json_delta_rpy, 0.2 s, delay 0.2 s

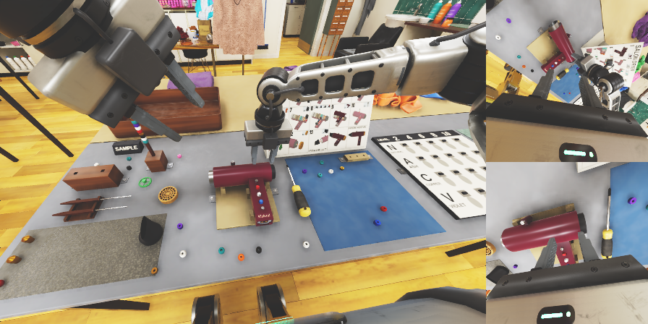R 442 -114 110, 0 2 -100, -2 -100 -2, 42. L 334 46 332, 36 -35 -87, 61 -61 50, 50. Base. Head -8 47. Camera 119 -11 456, 68 -9 -73, -13 -99 0

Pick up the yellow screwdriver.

{"right": {"position": {"x": -19.2, "y": -36.9, "z": -10.9}, "rotation": {"roll": -0.1, "pitch": 0.1, "yaw": -0.6}, "grip": 0.41}}
